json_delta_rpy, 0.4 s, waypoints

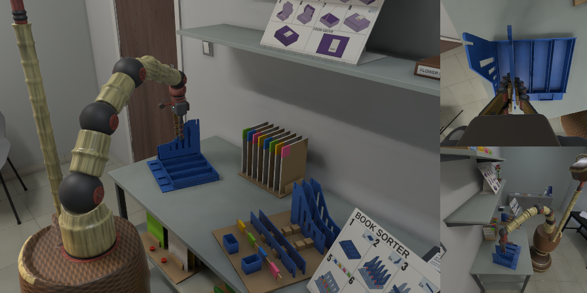R 548 539 150, 0 1 -100, -6 -100 -1, 3. Base. Camera -27 -1064 917, 40 81 -44, 90 -44 -1

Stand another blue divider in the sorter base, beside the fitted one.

{"arm": {"position": {"x": 4.7, "y": -1.7, "z": -18.6}, "rotation": {"roll": -0.6, "pitch": 0.0, "yaw": -0.4}, "grip": 0.00}, "base": {"forward": 0.0, "left": -0.2, "turn_left": 0.0}}
